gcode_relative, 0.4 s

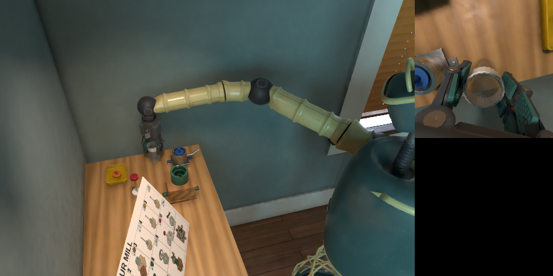R 991 -82 82, 1 0 -100, 100 10 1, 53. Base. Camera 294 883 1099, 31 -71 -64, -92 -40 0

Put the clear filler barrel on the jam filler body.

G91 G1 X-10.2 Y-4.3 Z39.8 A0.0 B0.1 C7.6 S43.6
